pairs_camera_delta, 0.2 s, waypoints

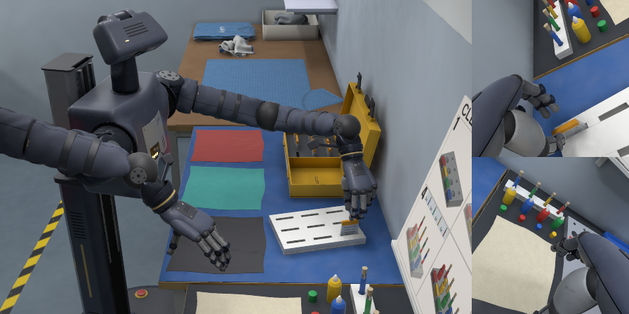R -78 203 1164, 1 88 48, 97 11 -22, 96, tips 15 -12 123, 21 106 124, 4 106 125, -13 107 122, -28 104 102. L 308 143 1493, 1 88 48, -24 -47 85, 28, tips 15 -25 125, 24 -68 126, 6 -68 125, -10 -40 66, -21 -39 60. Base. Camera 946, -1 -88 -48

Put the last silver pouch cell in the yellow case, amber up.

R: position x=+0 y=-1 z=+0 | L: position x=+1 y=+24 z=+12 rotation rx=-0.5 ry=+0.2 rz=+0.2 thumb thumb_x=+0 thumb_y=+0 thumb_z=+0 ring ring_x=+0 ring_y=+0 ring_z=+0 little little_x=+0 little_y=+0 little_z=+0 | base forward=+0 left=+0 turn_left=+0.0
